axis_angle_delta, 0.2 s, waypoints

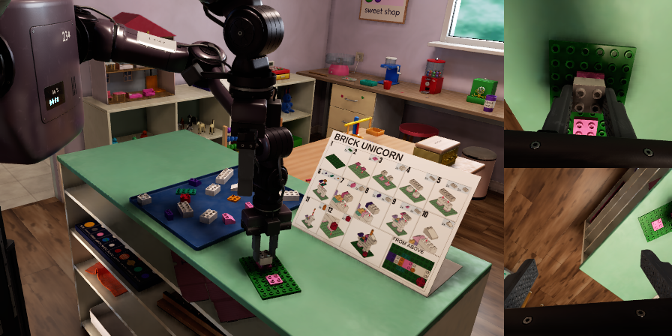R 488 -154 378, 0 0 -100, 0 100 0, 110. L 530 128 42, 0 0 -100, 92 39 0, 30. Base. Camera 509 -782 644, -2 92 -38, 100 4 5

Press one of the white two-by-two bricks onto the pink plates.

right position: 0.0 0.0 0.0
left position: 0.1 0.1 -0.1; gripper: 0.0
base: 0.0 0.0 0.0
